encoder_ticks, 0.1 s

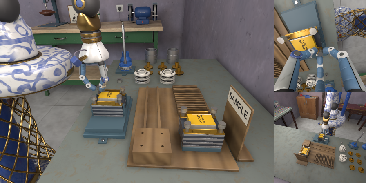R joints 11 24 1 138 0 18 -146, 358 -52 95, 0 1 -100, -71 70 1, 18, tips 0 -17 146, 14 8 147, -16 9 146. Torso joints 576. Base. Camera 541 -579 355, -9 88 -47, 100 8 -3
2172,2316,2058,3622,2048,2255,392,18,0,-17,146,14,8,147,-16,9,146,576,0,0,2048

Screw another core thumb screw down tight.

2146,2316,2031,3624,2085,2253,402,12,0,-15,146,12,7,147,-14,8,146,576,0,0,2048
